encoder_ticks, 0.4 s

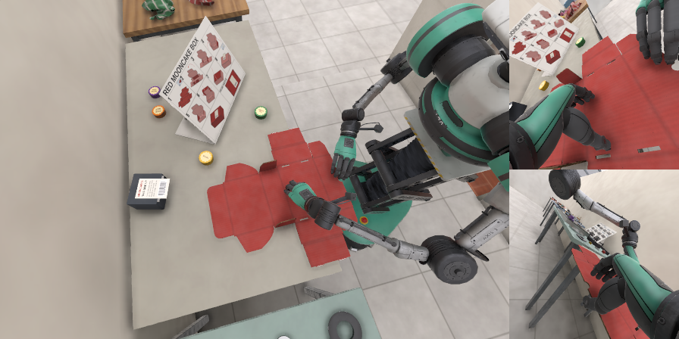R joints -13 31 -23 129 63 -37 -48, 335 3 802, 25 49 -84, 39 74 55, 44, tips 15 17 124, 21 76 125, 4 77 125, -12 77 122, -28 79 109. L joints 48 31 -44 88 73 -71 -43, 521 71 808, 0 -2 -100, -23 97 -2, 92, tips 15 7 124, 21 -100 126, 4 -100 125, -12 -100 122, -27 -97 106. Torso joints 229. Base. Camera 717 282 1639, -6 -40 -91, -98 22 -3
1905,2398,1790,3515,2762,1628,1502,44,15,17,124,21,76,125,4,77,125,-12,77,122,-28,79,109,2599,2402,1545,3054,2882,1240,1561,92,15,7,124,21,-100,126,4,-100,125,-12,-100,122,-27,-97,106,229,0,0,2048

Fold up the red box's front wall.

1908,2392,1777,3484,2781,1644,1469,44,15,17,124,22,77,125,4,77,125,-12,77,122,-28,79,109,2619,2364,1534,2944,2927,1221,1413,93,15,7,124,21,-100,126,4,-100,125,-12,-100,122,-28,-100,105,230,0,0,2048
